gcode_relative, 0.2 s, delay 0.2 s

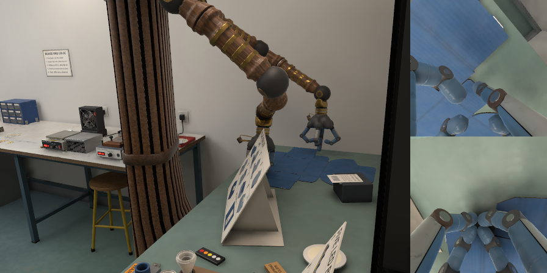R 369 -18 19, -12 -28 -95, 91 35 -21, 9, tips 0 -16 179, 13 -2 177, -2 13 177, -16 0 179. L 693 273 40, -4 -8 -100, 39 92 -9, 15, tips 0 0 179, 34 0 132, 0 -35 132, -34 0 132. Base. Camera 308 -1533 629, -11 96 -27, 99 10 -5

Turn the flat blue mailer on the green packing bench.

T1 G91 G1 X0.9 Y-0.1 Z2.2 A0.0 B0.0 C0.0 S17.2
T1 M100 (index) 1.2 0.2 0.6
T1 M100 (middle) 1.3 1.2 0.6
T2 G91 G1 X-2.8 Y-1.1 Z-11.2 A0.0 B0.0 C0.0 S15.3
